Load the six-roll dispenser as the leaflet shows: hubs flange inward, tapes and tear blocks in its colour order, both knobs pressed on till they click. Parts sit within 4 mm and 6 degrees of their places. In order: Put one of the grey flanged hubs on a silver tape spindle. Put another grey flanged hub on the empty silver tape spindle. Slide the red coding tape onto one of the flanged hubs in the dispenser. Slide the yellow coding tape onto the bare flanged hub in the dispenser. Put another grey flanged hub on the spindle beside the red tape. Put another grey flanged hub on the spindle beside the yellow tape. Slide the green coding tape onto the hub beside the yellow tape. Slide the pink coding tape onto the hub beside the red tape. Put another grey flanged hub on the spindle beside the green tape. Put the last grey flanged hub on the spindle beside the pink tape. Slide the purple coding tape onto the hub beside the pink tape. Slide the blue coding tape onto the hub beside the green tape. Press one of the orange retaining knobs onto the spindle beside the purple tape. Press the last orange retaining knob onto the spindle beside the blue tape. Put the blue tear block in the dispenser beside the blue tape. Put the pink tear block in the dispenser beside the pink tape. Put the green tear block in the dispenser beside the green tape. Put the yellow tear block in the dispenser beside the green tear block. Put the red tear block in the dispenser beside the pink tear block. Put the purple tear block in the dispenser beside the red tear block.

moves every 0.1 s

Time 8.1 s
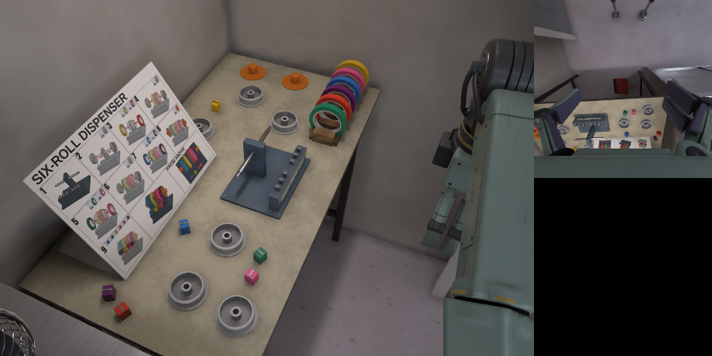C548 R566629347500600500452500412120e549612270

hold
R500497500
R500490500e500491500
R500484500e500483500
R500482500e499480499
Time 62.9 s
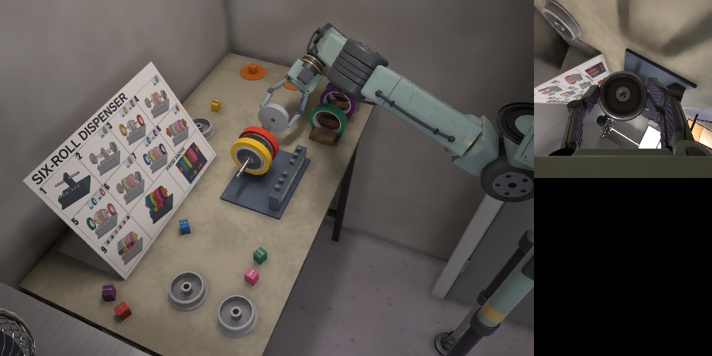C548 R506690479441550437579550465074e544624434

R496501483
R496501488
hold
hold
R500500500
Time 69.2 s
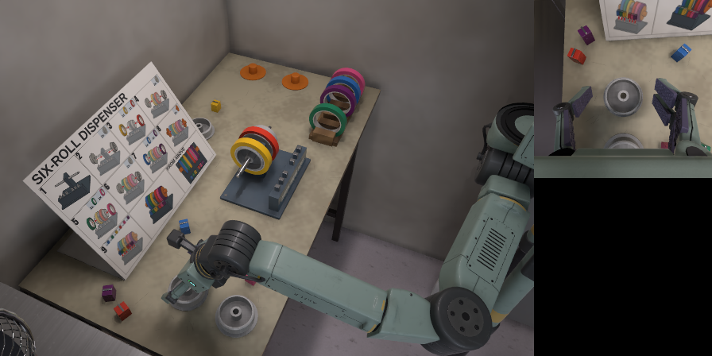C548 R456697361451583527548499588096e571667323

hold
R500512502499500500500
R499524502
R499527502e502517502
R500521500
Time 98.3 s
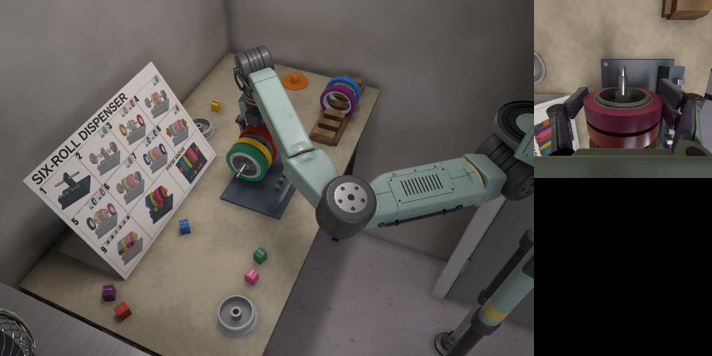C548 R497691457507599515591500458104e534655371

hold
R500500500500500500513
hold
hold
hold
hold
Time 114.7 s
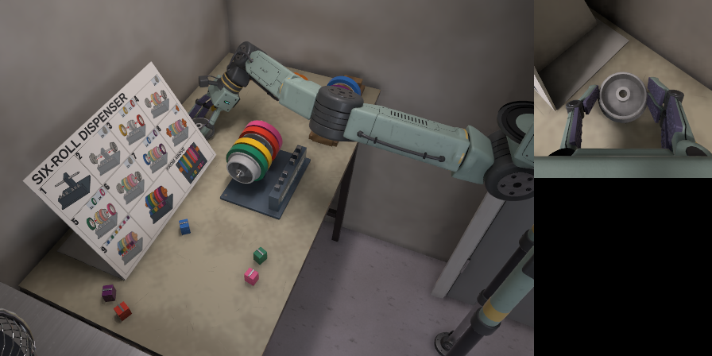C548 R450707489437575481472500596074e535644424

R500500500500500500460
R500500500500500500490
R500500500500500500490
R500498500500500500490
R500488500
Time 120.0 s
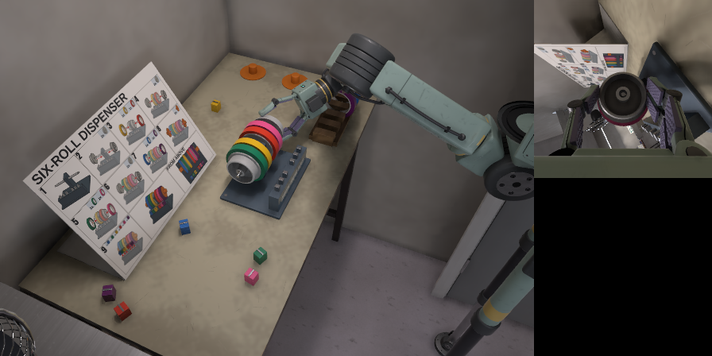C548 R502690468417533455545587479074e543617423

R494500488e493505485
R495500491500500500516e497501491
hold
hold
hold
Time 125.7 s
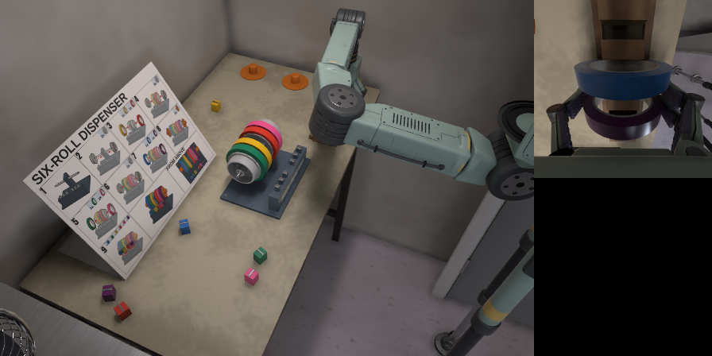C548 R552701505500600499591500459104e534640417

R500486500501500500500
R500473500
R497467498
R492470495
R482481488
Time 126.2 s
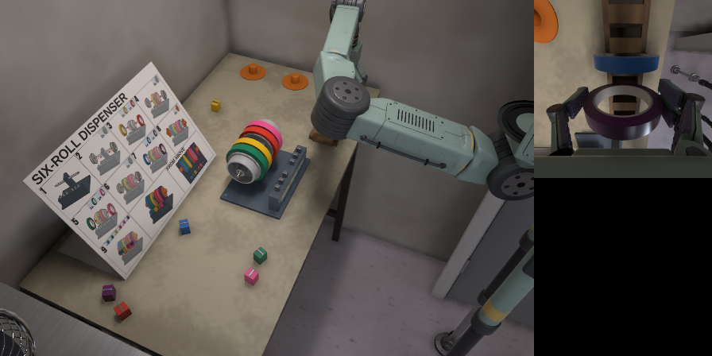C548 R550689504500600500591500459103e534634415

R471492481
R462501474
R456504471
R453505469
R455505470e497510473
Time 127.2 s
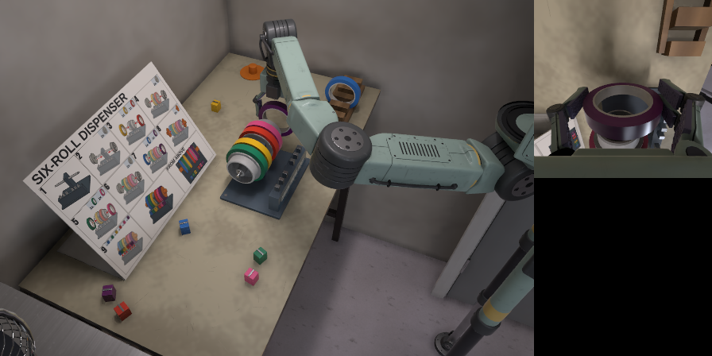C548 R507691475500600501591500459103e532639389

R483504479
R492502488
hold
R500500500
hold
hold
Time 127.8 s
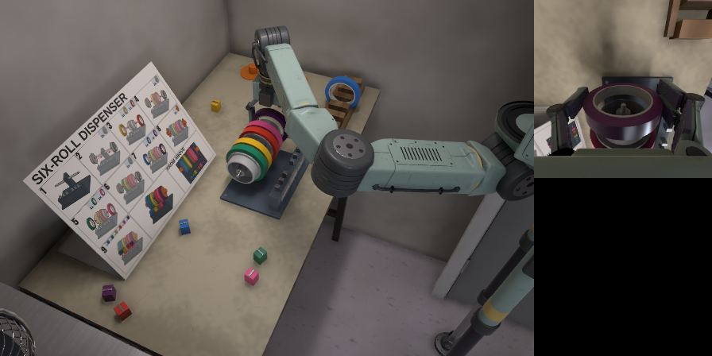C548 R503692470500600500591500459103e532640385

hold
R499499496
R497499491
R495499488
R495500488
R496500490499500499500
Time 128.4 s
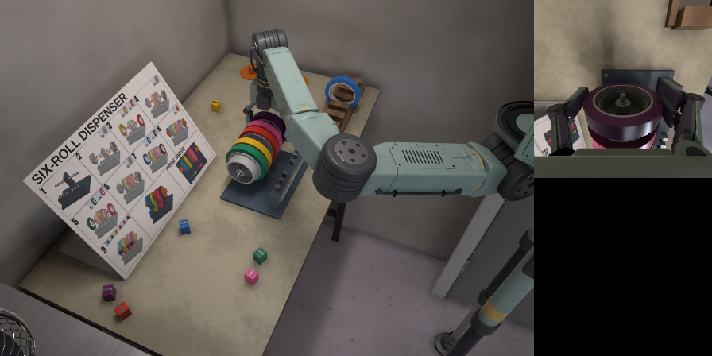C548 R501692465500600500591500459103e533640381

R496500490
R497500493
hold
hold
R500500500500500500513
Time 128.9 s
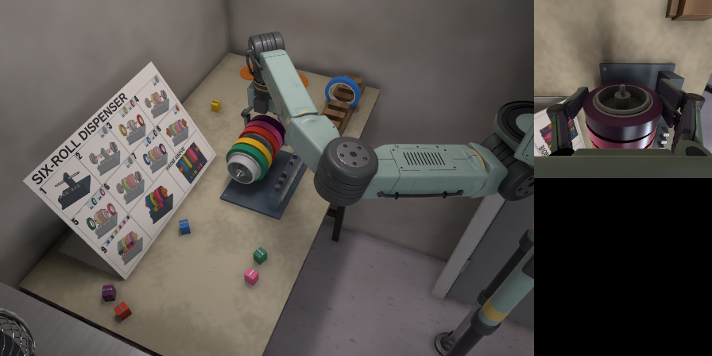C548 R500692463501600499591499459103e533640380

hold
hold
hold
hold
hold
R500497500
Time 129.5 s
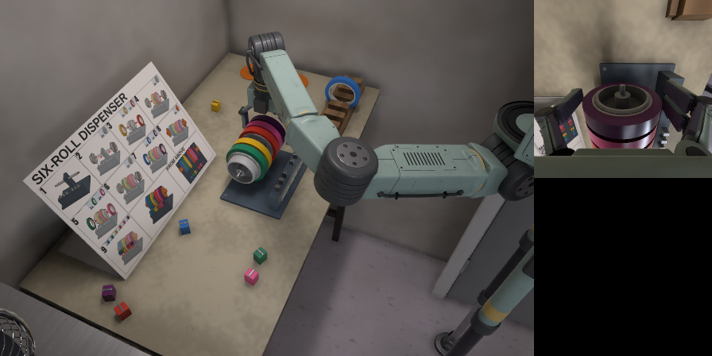C548 R500692463501600499591499459117e533640380

R500485501
R501471503
R507467509
R515471517
R524477528
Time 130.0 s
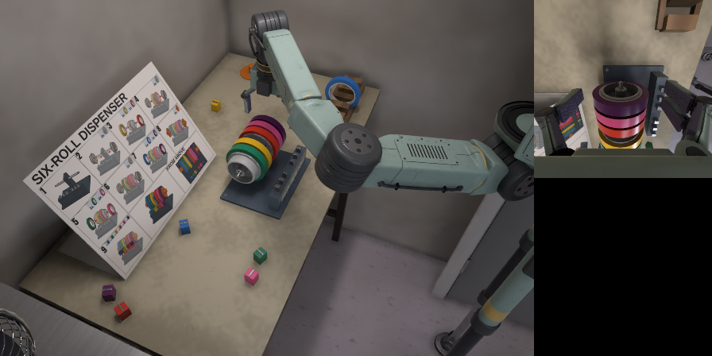C548 R503679466501600500591499459117e534634383

R532481536
R538487539
R541492539
R542499538501500500500
R543503536
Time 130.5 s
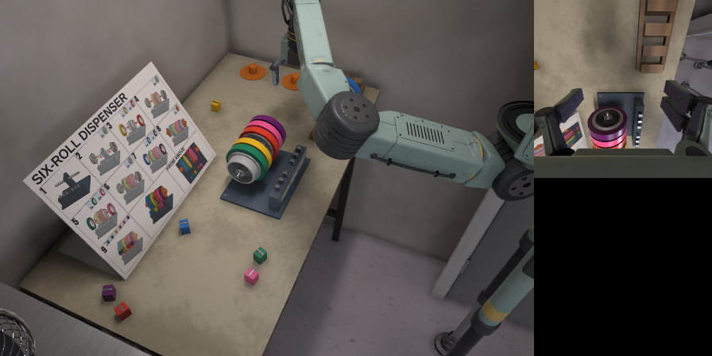C548 R522673486500600500591500459117e534629398

R545505535
R545504535
R545506535
R543507534
R538507529
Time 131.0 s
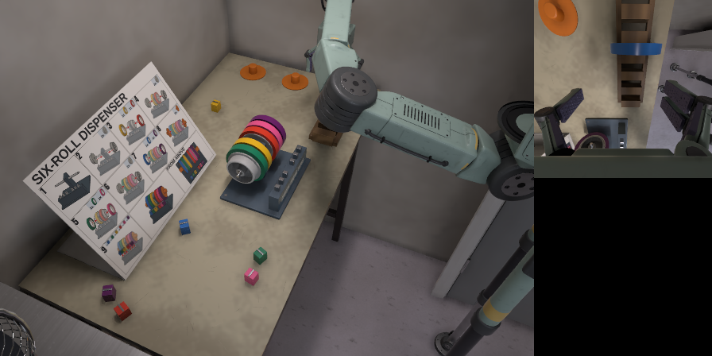C548 R544676503500600500591500459117e536628416

R531508524
R520514516
R508518507
R501513501
hold
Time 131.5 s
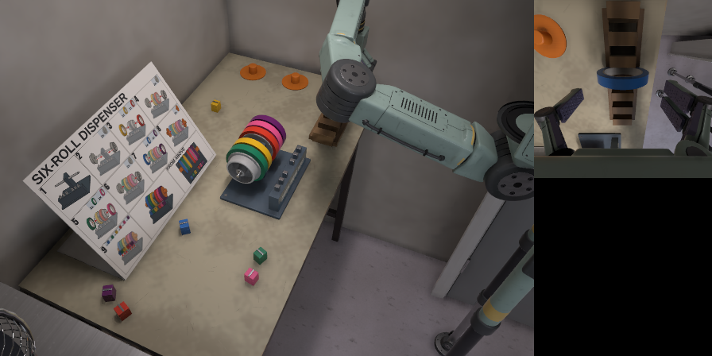C548 R555683512500600500591500459117e538630423

hold
R500500500
R500502500
R500511500500500501500
R500521500
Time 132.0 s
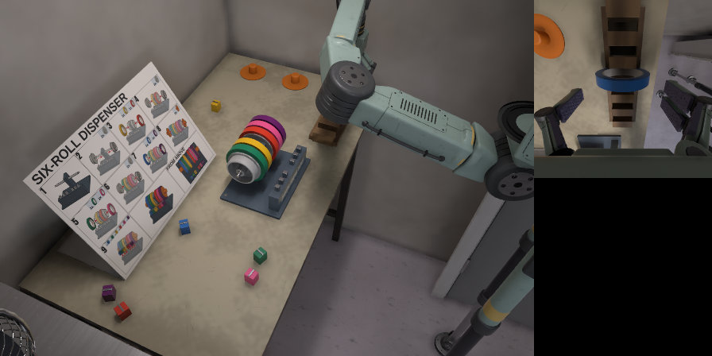C548 R555686511500600500591500459117e537631423

R499526500
R499525500
R500522499
R500519500
R500517500
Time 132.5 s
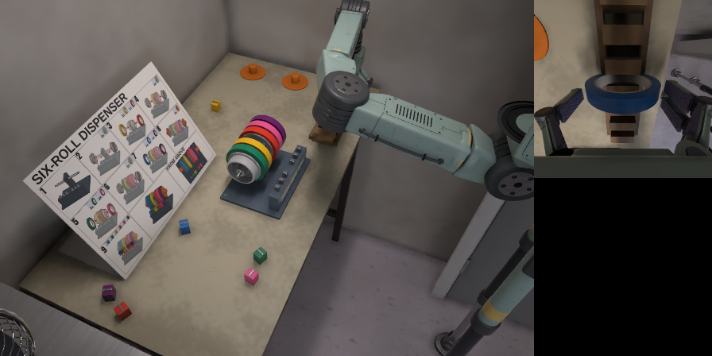C548 R555698511500600500591500459117e536636423

R500514500
R500509500
hold
R500500500
R500500500500500500460
R500500500500500500460
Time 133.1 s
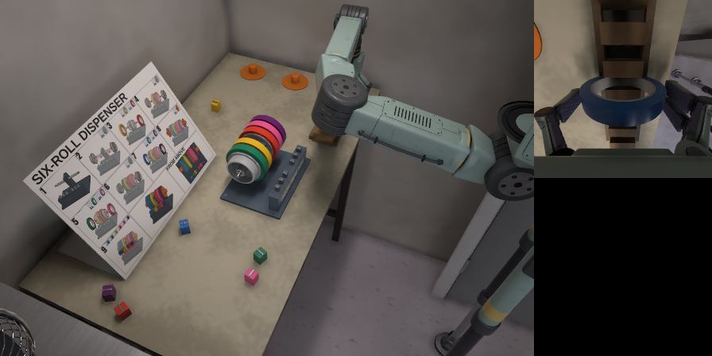C548 R555701511500600500591500459117e535638423

R500500500500500500460
R500500500500500500460
R500500500500500500460
R500500500500500500490
R500500500500500500490
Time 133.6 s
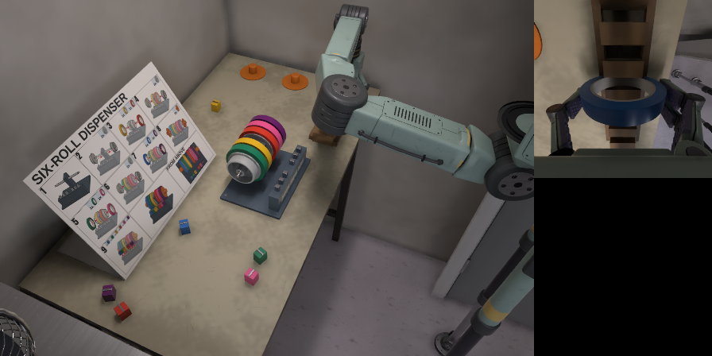C548 R555701511500600500591500459104e535638423

R500500500500500500490
R500498500
R500485500
R499471499
R497464495
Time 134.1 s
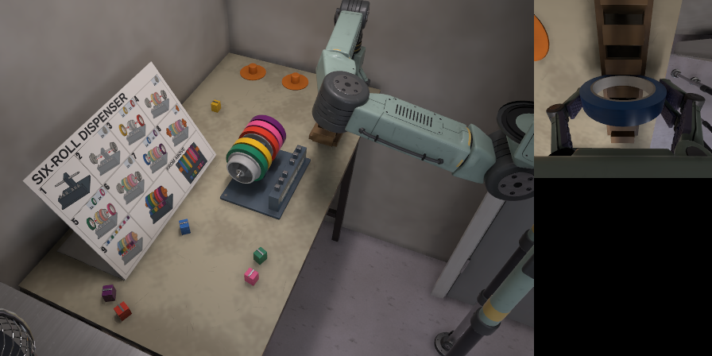C548 R555697511500600500591500459103e536635423

R493465490
R485473480
R477479468
R470482459
R468483456
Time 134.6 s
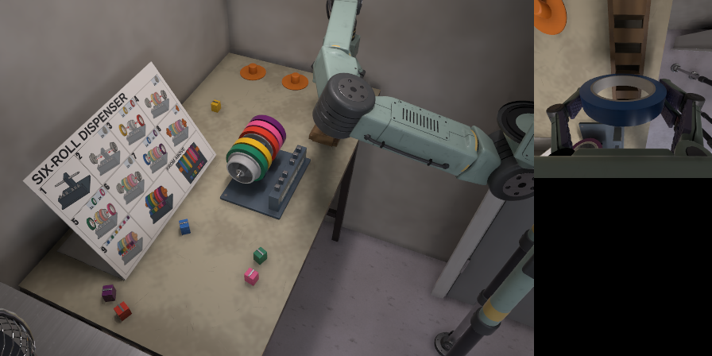C548 R545681498499600501591501459103e535629408

R468485456e497501458
R468485456e499502458
R468485456e502499460
R468485455e505497460
R468486455
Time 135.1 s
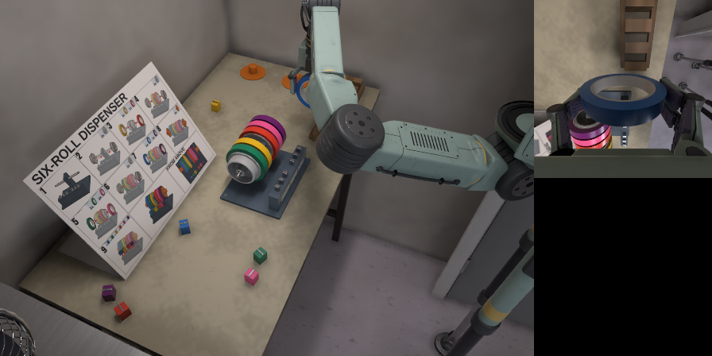C548 R528673475500600501591501459103e535629386

R468487455
R468487455
R467487454
R467488454
R467488454
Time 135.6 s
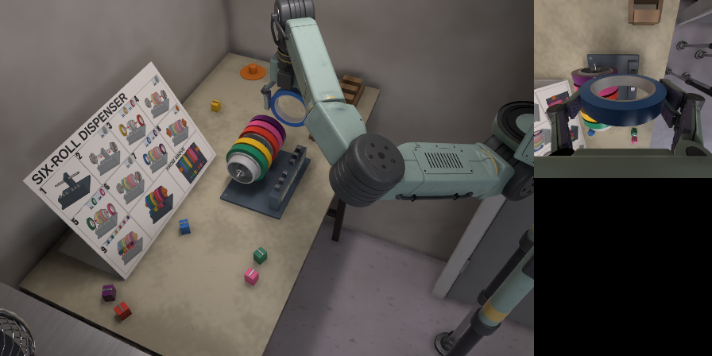C548 R511666451500600501591500459103e540629368

R467487454e513492476
R468488455e515485479
R468488455e513488482
R468489456
R468497458
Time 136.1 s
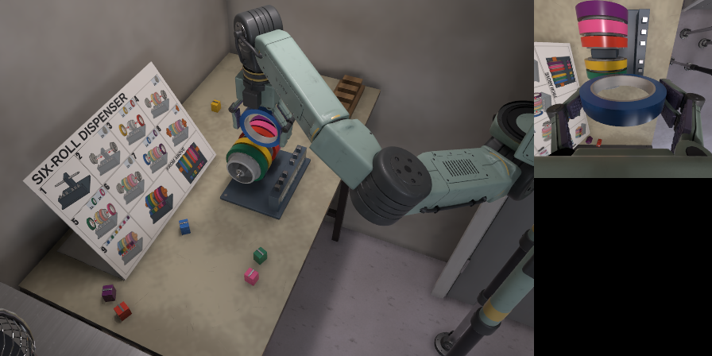C548 R494660427500600501591500459103e546625357

R469508463
R473524473
R478538484
R483550494
R488554500
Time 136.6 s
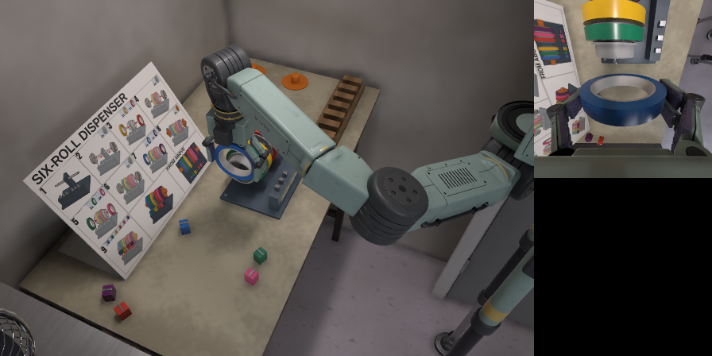C548 R481674414500600500591500459103e545633353

R492548505
R495539507
R500525512
R505513515
R505505512
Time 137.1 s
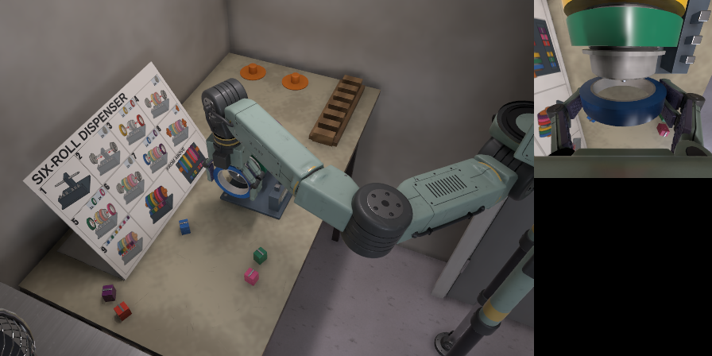C548 R479691418500600500591500459103e542642354

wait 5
R500499500
hold
hold
R500499500
hold
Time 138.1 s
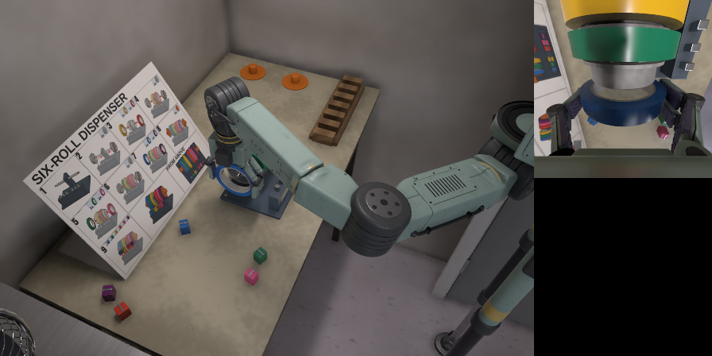C548 R480692420500600500591500459103e542642355

hold
R503500504
R505501509
R506500512
R505500511500501499500
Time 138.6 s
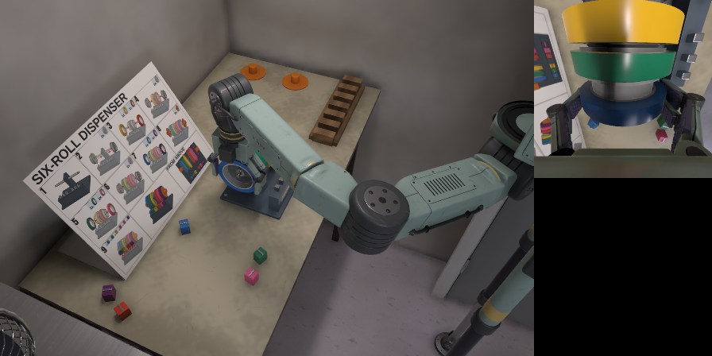C548 R482692423500600500591500459103e542642356

R505500511
R505500510
R503500507
hold
hold
hold
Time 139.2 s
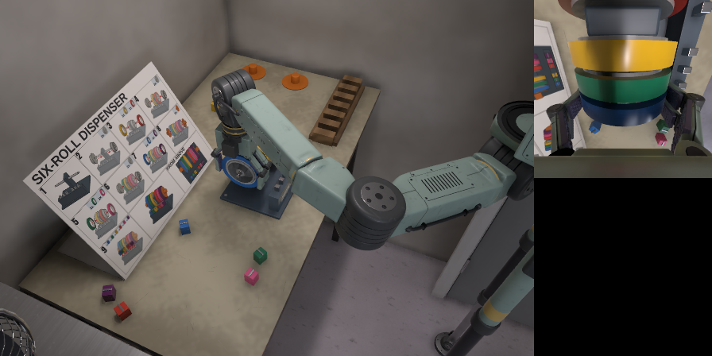C548 R483692427500600500591500458103e541642358

R500500500500500500513
hold
hold
hold
hold
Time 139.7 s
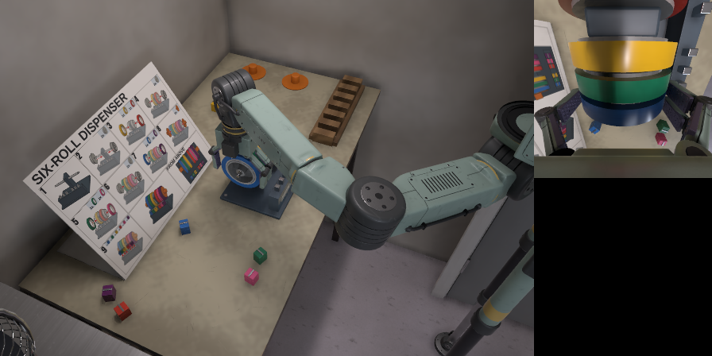C548 R483692427500600500591500458117e541642358

hold
R500492500
R500478501
R502470505
R506472513501500500500
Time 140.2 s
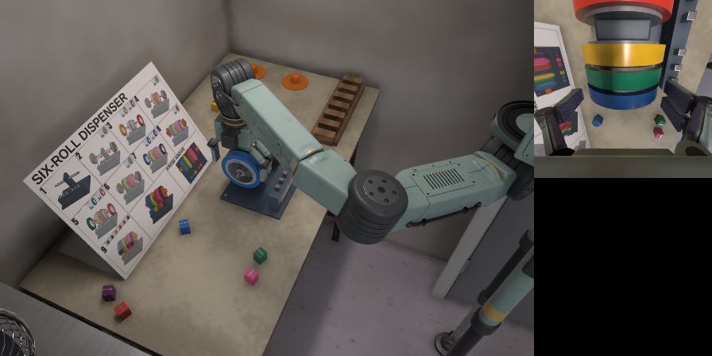C548 R484685427500600500591500458117e541638359

R510479525502500499500
R514485538502500499500
R517488547503500499460
R519489549503501498460
R519490549503501498460
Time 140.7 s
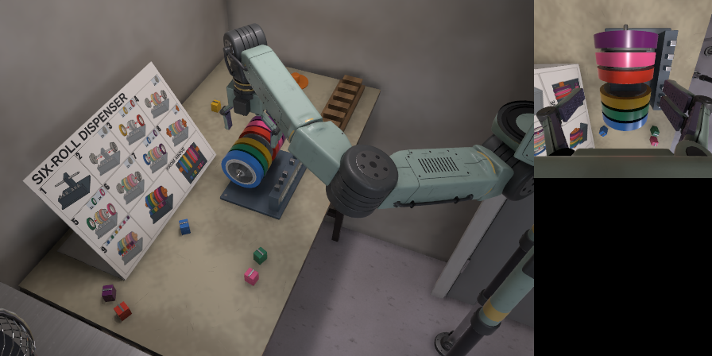C548 R490676445502600504591500458114e537634370

R518491550504500498460
R519492552505500498460
R518494551505501498463
R518497551506501497500
R517499552507501497500
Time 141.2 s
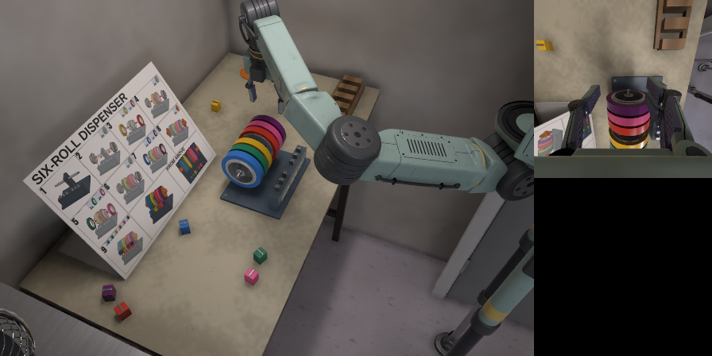C548 R500672472506599511590499457073e534633387

R516502552508501497500
R516504552508501496500
R515507551508501496500
R516509553509501496500
R515510552509501496500
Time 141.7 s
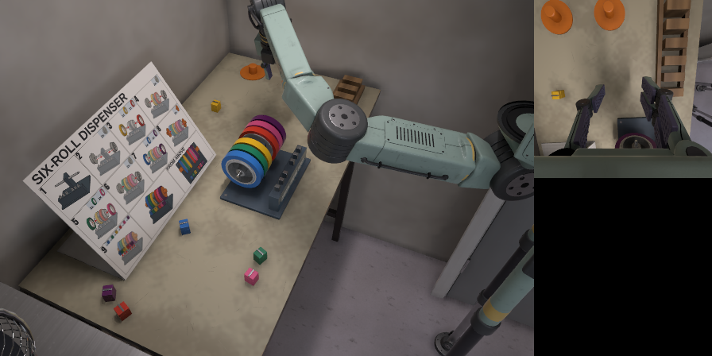C548 R509675502514596526589499455059e532638405

R515511551509501496500
R515513552510501496500
R515515552510501496500
R514517549509500497500
R514519550509500497500
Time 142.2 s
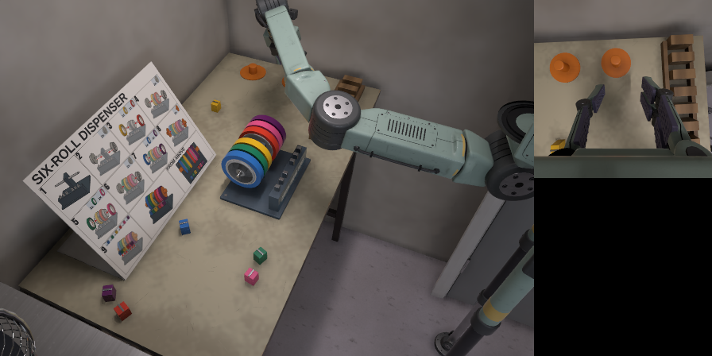C548 R518682529522589540588499453059e534647422

R512519546508501497500
R511518540508501497500
R508518528506500498500
R504521515
R500517505502500500500
